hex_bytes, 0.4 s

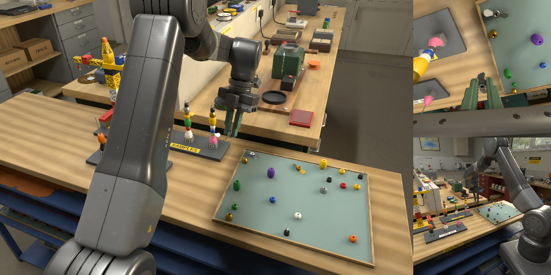R 58 489 722, -20 94 -28, 82 0 -57, 13. Base. Camera 624, -2 58 82, 100 3 0

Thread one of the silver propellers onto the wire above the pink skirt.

6646677669497F7B88EBF800800800
